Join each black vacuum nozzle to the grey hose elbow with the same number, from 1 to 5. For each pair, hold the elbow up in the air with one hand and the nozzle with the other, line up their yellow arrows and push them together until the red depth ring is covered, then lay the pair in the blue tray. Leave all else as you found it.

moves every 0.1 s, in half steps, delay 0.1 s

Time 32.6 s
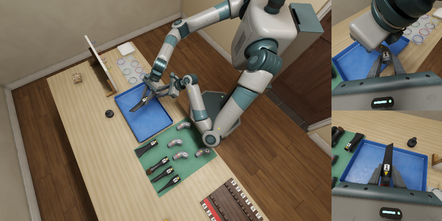C565 R463723373458578454433507574036e526671481 L485721387428569511513499599036e564708309

R519496518 L487498488
R520496517 L485500487
R519496514 L483500485
R519496511 L485500484
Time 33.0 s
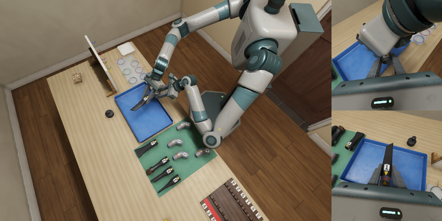C565 R464723375457578454433507574036e526672484 L483721386429569512515498599036e564706307

R521496512502500497500 L483500483
R522496514 L480500480
R523496516
L480500483
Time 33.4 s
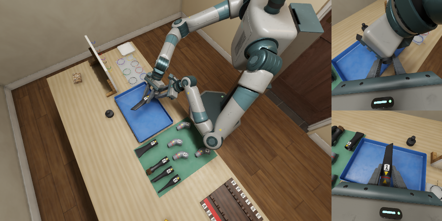C565 R465723375457578454434507575036e526673485 L483721385429569513516498599036e565705305

L483500485
R513496507 L488500489
R509496501 L491498491
R506496499 L495498496
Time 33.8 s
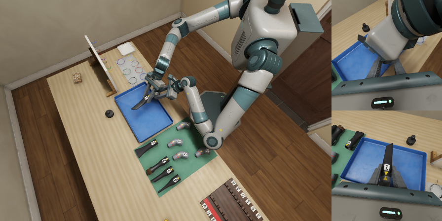C565 R466723376457578455434507575036e526673486 L483721385429569513516498599036e565705305

R501496498 L500498500
R501496498
hold
hold
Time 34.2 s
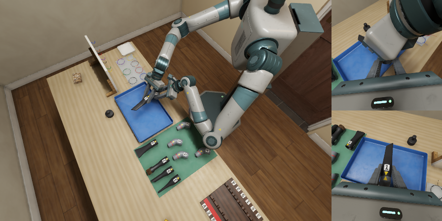C565 R465723375458578454433507574036e526672485 L482721385429569511514499599036e564705306

hold
hold
L502498504499500502518
hold
L503498502
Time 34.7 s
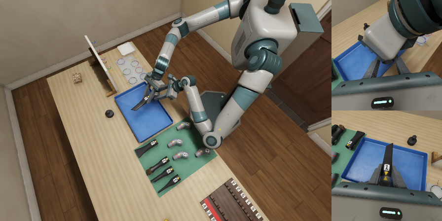C565 R465723375458578455433507574036e526672485 L482722385428569511514499599054e564706306

hold
hold
R492498504 L517492500499500494500
R480500508 L537488497499500487500
R457506526500500503500 L555480483500500483500e498484486
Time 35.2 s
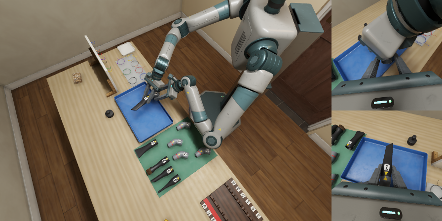C565 R465723375458579455433507574036e526672484 L483722385428569510514499599054e564706307

R438516549 L563478464500496480500
R422526577501500506500 L545482431500490490500
R411534596500500507500 L511488399499480502497
R409544605499500509500 L493496374500474510500e573454417
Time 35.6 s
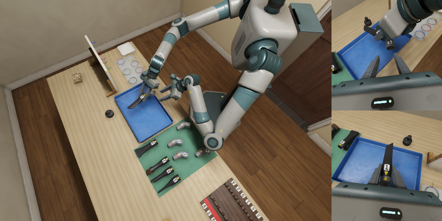C565 R456725381457578455433506574036e525671486 L491719380435575509512498599054e565703303

R415550601499500509500 L492502358500470510500e582446414
R435566579500500507500 L506506351499470504500e587434410
R462582549 L520506346499468502500e584418411
R485580524 L530508346500468497500e581406415
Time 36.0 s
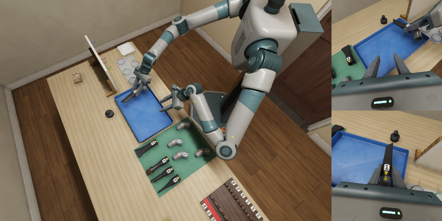C565 R442733396454576454433504574036e526674493 L490719359431573500497498600051e577694289

R497562508 L533510346499468494500e574392418
R500534503 L527510347500468493500e566384426
L520508346500468493500e554376435
L513508352500468493500
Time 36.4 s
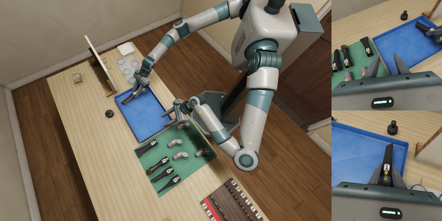C565 R440745399453576455433503574036e529679491 L494721334434574488480498598051e590677275

R502498504 L512508358499470494500
L509506371499474494500
L506504389499478494500e512410479
L505502405499480494500e526474492
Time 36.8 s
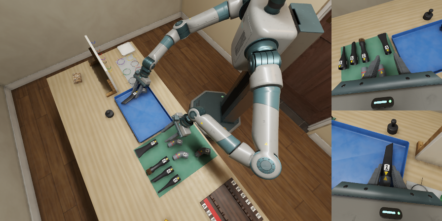C565 R440745399453576455433503574036e529679491 L496723311439576478464498593051e596656267

L506504413499482494500e540524499
L509506405501480496500
L509510393500478497500
L507518401500480497500
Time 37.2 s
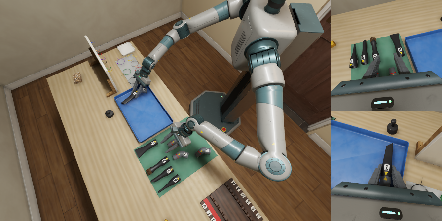C565 R440745399453576455433503574036e529679491 L496724296444578472454499589051e602655266

L504526426500486497500
L500528458498492499500
L498526482498496499500
L500516493
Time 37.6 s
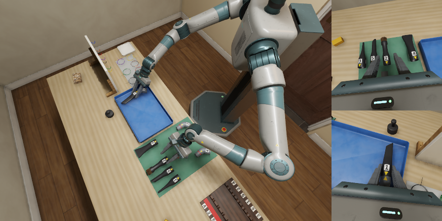C565 R440745399453576455433503574036e529679491 L497728282448579468447499585051e606658266

hold
hold
hold
R503498502500500500511 L497534498
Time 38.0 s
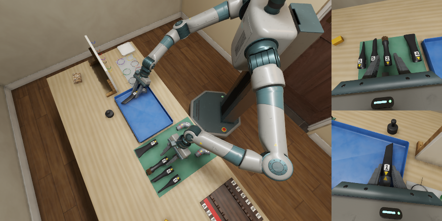C565 R440745399453576455433503574036e529679491 L496730281449579467446500584051e605658266

L491568491500498500500e477524508
R502498501 L488584489
R502492501 L491578491
R505464504 L497554498
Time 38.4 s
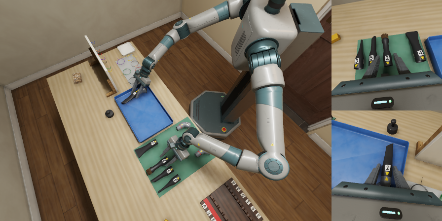C565 R440745399453576455433503574047e529679491 L495739280449579467445500584051e603660267

R510430507 L500530500
R521402512500502500500 L503512502
R538394515501504498500 L502502501499500502460
R575422520501512496500 L502500501499500502460
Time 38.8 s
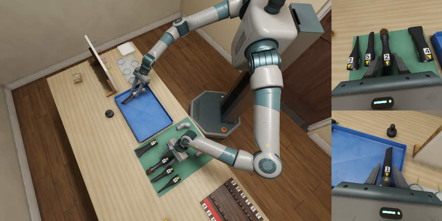C565 R441737400453576455433502574047e527676495 L494746280449579467445500584051e602666269

R608456524500520493504 L502496501500500500460
R637486530501524491500 L503496502500500500490
R648500531501528491500e525534555 L503492502500500500490
R653504531501528491500 L503476502500500500490
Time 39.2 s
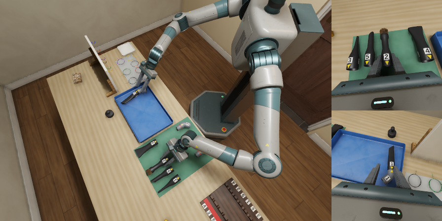C565 R455728403452578460440504580051e528675505 L494746280449579467445500584036e602666269

R654506533501528491500 L503454502
R653506531501528488500 L501428513e486444485
R644506530500526490500 L500414527500502500500e485444487
R611506524501522491500 L496426554500504500500
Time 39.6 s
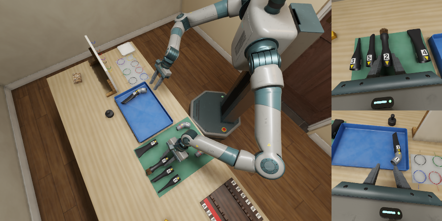C565 R479728408449580468453506588051e533682512 L494741280449579467445500584036e602661267

R579506517 L494450580500506500500e471518509
R546504508502508497500 L491474605500508500500e469568522
R525504506 L487490627500508500500e462610539
R513502502501502498500 L486496643500510500500e452628552
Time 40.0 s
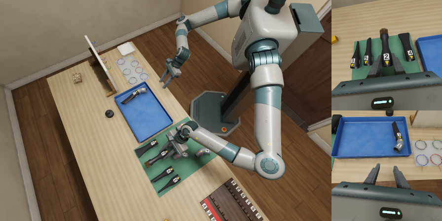C565 R493729411449582473461507592051e535686513 L493732290449579468447500585036e598660268

L483498653499512502500e440632565
L483498656499512502500e433628575
L483498656502512501500e429620582
R502498501 L485498654502512501500
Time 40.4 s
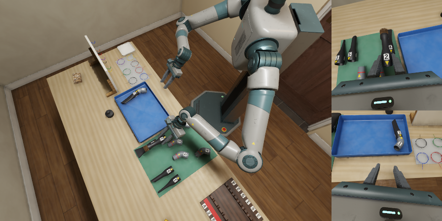C565 R494730411450582474462506592051e536687512 L491732313447579470452501588036e590681277

L485500654502512501500
L486500653500510500500
L486500653500510500500
L488510642500510500500e431574606
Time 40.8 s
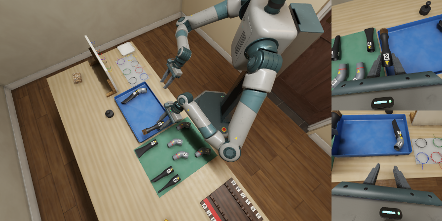C565 R494730411450582474462506592051e535687512 L488732337445579474457500590036e578697291

L489530621502510501500e455564593
L494550587
L497566552
L500562524
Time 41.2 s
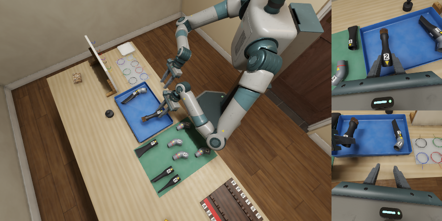C565 R494730411450582474462507592051e535687512 L486736357444579477462500592036e569708306

L501546508
L502526504
L503510502
hold
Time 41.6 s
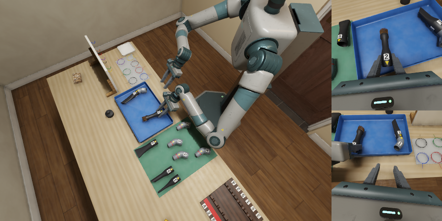C565 R494730411450582474462507592051e535687512 L485745360444579478462499593036e571711308

hold
hold
L502498501497500500516
hold
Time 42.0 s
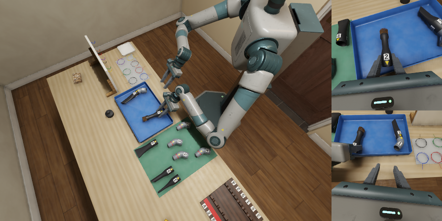C565 R494730411450582474462507592051e535687512 L486746360443579478462499593036e572711308

hold
L502498501500500500500
hold
hold
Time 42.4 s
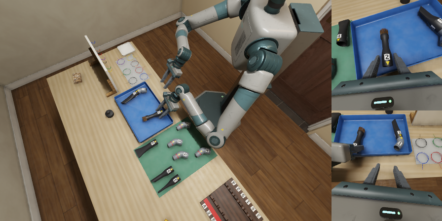C565 R494730411450582474462507592051e535687512 L485746360443579477462500593052e571711308

R503498500 L502492501
R500498493 L506466502
R500498483 L509432501
R499498467 L515402496499502502500
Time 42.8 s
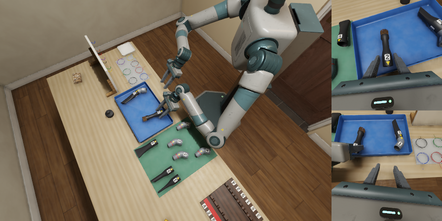C565 R494730410450582474462507592051e535687512 L486743360444579477462500593052e571711308

R497498453 L525392486499508502500e482466474
R497496443 L541416453499518504500
R495496439 L557448421500528507506
R497496443 L563476403500534507500
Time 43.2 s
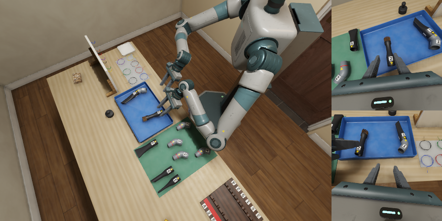C565 R493730403450582474462507592051e534687505 L490729356441578480467500595052e569706304

R497496446 L560486403500536507500
R497496456 L555488414500532507500
R496498465 L545490434499528504500e583334395
R497498473 L540492448499522504500
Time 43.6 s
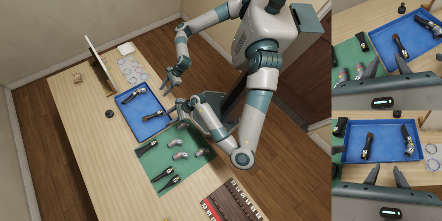C565 R493730394450582474462506592051e533687496 L499727340435576491485499599058e588684279

R498498476 L533494457499518504500
R499498477 L532494459499516504500e500316453
R500496476 L531494461499516504500
R500496476 L534496460500518503500e435260488
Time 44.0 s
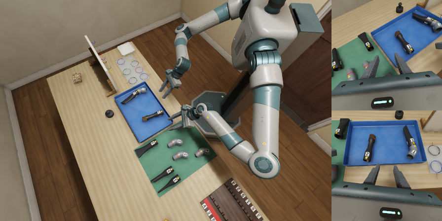C565 R492730390450582474462506592051e533687492 L504726333432574498495499600058e596658267

R498498476e494492474 L540496458500520503500
R497498473 L547496455500522503500e438300524
R498498472 L552496449499522502500e467346525
R499496467 L556494439500524503500e499380522
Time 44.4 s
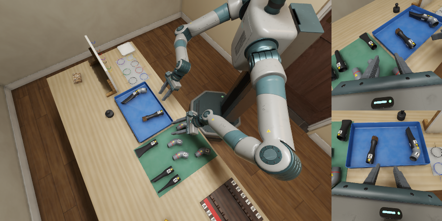C565 R491730386450582474462507592051e532686488 L510726326431572505506499600058e586623267

R501496461 L559494429499528504500
R497496456 L562494421499530504500
R496498450 L556506429498526503500
R495496445 L543520447499520502500
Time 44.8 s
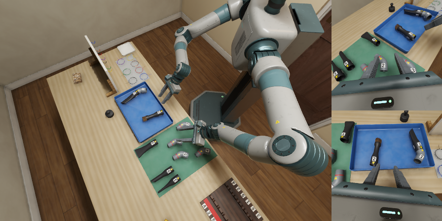C565 R491730379450582474462506592051e532685482 L518725315430570516521499598058e588605270

R493498441 L526530472499512502500
R493496438 L509530487
R495498439e500476438 L502522497
R497498443e494464444
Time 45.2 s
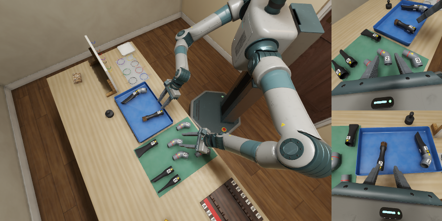C565 R489730370450583474462506592051e532684473 L522729309431569520528500596058e593605268

R498498454e493464455
R500498466
hold
R501498491
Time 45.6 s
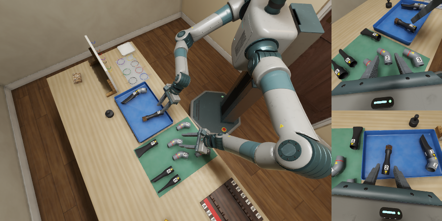C565 R489730362450582474462506592051e532679465 L522731309431570520528500596058e593607268

R501498498
hold
hold
R497514500501500496500 L499514504501500506500
R493534500503502490500 L494532505503500510500
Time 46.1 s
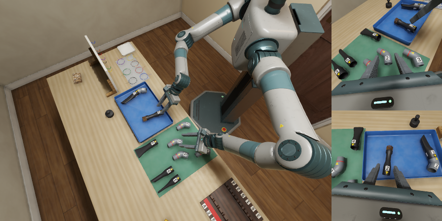C565 R489730362450582474462506592051e532678464 L522730309431570520528500596058e593607268

R487558498 L487554508503500510500
R485572494 L480564508
R489568495501500498500 L483562507
R492554497 L490550507
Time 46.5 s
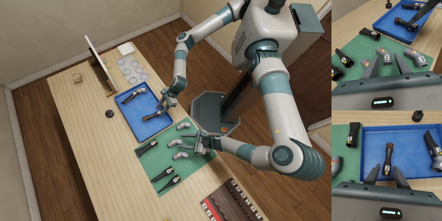C565 R487737361453585475463507593051e533680462 L520737310428566521528500596058e594617266

R497534500 L496534505
R499520502 L500518503
L500510503
R503504502500500500460 L502504501500500500460
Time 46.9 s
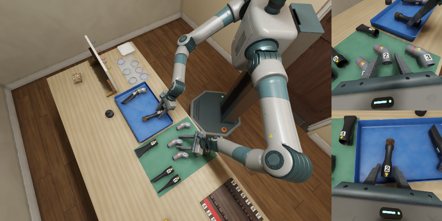C565 R485745360453585476463507593051e535683460 L518745311428566521528500596058e593626265

R504500501500500500460 L502500501500500500460
R503498502500500500460 L502496501500500500460
R502496501500500500490 L502496501499500502490
R502496501500500500490 L500492503499500502490
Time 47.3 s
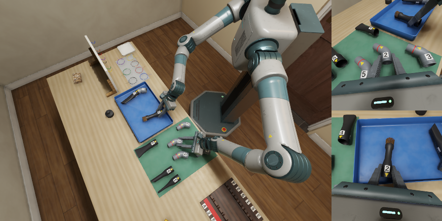C565 R485746360453585476463507593036e536684460 L518745311428566521528500596036e593626265

R502486501500500500490 L502476501500500500490
R503474502 L502454504
R503454502 L498424513
R502438504 L492408531502498501500
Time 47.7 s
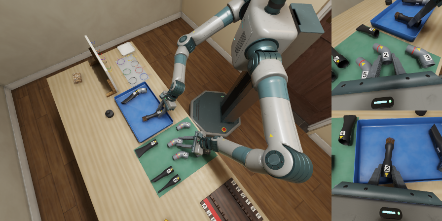C565 R485744360454585476463506593036e535683460 L518743311428566521528500596036e593624265

R498428506500498500500 L481418568500496503500
R493428507500496500500 L470440599
R480442518503492500500 L460464627502494501500
R464454526503486500500 L453476636
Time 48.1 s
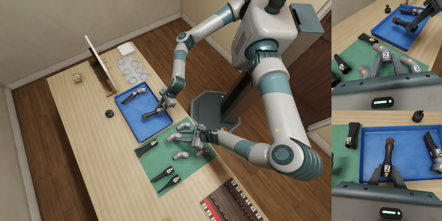C565 R485735361454585475463507592036e532678461 L515730319427565520526500596036e592616266

R454468536503480500500 L446482639503494500500
R447472543503478500500 L440482634500494500500
R446476545504476501500 L434482632500494500500
R443478545504476501500 L431484633500494500500
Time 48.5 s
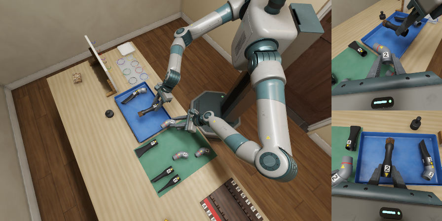C565 R478729365457586473454505589036e529673466 L506727340426565518523499597036e592639265

R443480545504476501500 L435486638501496498500
R440480545504476501500 L443484644501496498500
R442478547504476501500 L455484650
R447480546504478501500 L469482653500496500500
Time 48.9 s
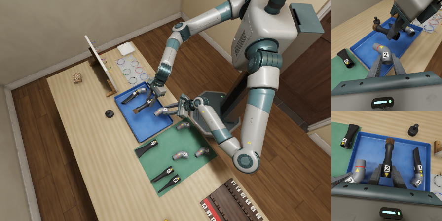C565 R469726372461587469443503582036e526669473 L496725360426566515519499598036e586677276

R462482539502482501500 L480482654500494500500
R478486531502486501500 L489482652502494501500
R494490523 L494482639502494501500
R505492516 L493484619
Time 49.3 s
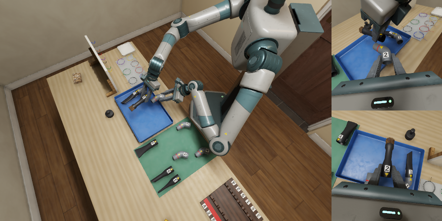C565 R462724379464587467434501575036e524666477 L491723384426566513516498599036e569702299

R512494514 L491488577500496500500
R515496513 L486492537
R513498512 L485496507
R511498508 L488498496
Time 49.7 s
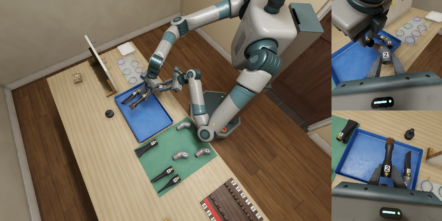C565 R462723381464587467433501574036e524666480 L489721399426566512514498599036e559710317

hold
L497498498
hold
hold
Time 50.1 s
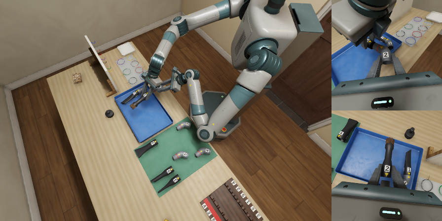C565 R463723382464587467433501574036e524666481 L487721398426566512514498599036e559710316

hold
R504496505502500501500 L503498500497500498500
R505498506504500501500 L501496498494500495500
R506496509 L498496496e487498511
R510496510 L495498494494500498500
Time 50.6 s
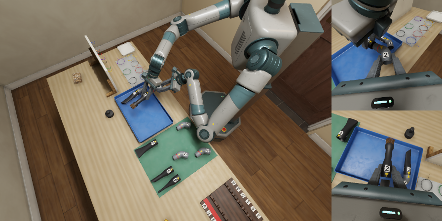C565 R464723382464587467433500574036e524666481 L487721398426567511514499599036e558709316

R513496512502500501500 L491500491
R517496515 L488498489
R518496516 L488498486
R518496516 L487498488500500500500
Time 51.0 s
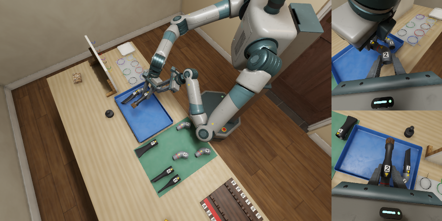C565 R465723384464588469433499574036e524666483 L485721397427568509514501599036e557709316

R518498516 L486500485
R518498516 L485500487
R519498514 L485500484
R521496515 L481500482
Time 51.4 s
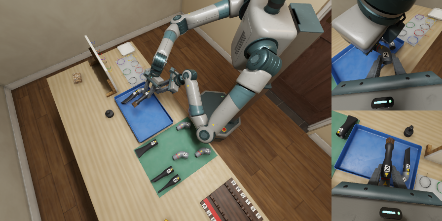C565 R466723385462587468433498574036e524667486 L485721396428568512516500599036e558707314

R521498515 L480500480
R523498516 L478502479
hold
hold
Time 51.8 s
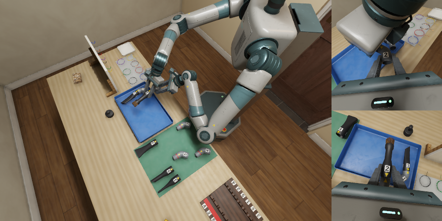C565 R467723386462587468434498575036e524667487 L484721395428568512516500599036e558707313

R513498507 L490500490
R508498503 L495500494
R504498501 L498498496
R501498498 L500498500
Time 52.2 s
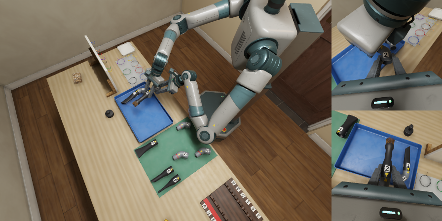C565 R467723386463587468433499574036e524667487 L484721395428568511516500599036e558707313

hold
hold
R502496501
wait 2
L503498502500500500518
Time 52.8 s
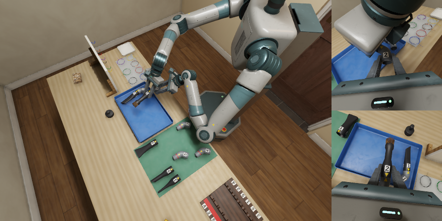C565 R467723385464588468433499574036e524666486 L483721395427568510514501599036e557707314

hold
hold
hold
R496498502 L513494499497498498500
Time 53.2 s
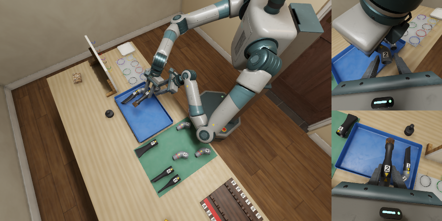C565 R467723385464588469433499574036e524666485 L483721395427568510514501599054e557707314

R488498503 L532488496494496491500
R465508504499500502500 L552482483493492485500
R440524504498498506500 L563476464493490483500
R420548501497496510500 L550478435495488486500e512484469
